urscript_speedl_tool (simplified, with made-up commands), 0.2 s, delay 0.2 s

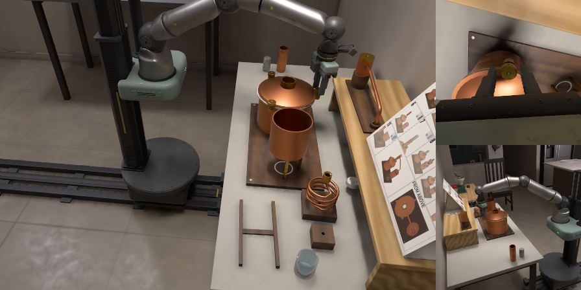R 371 711 1109, -1 100 0, 20 0 -98, 39. Base. Camera 1596, 1 67 75, 100 -1 0

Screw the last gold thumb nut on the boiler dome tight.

speedl(in_tool([0.000, 0.000, 0.002, -0.01, -0.03, -1.93]), a=5)
rq_move(164)
set_base([0.000, 0.000, 0.00])
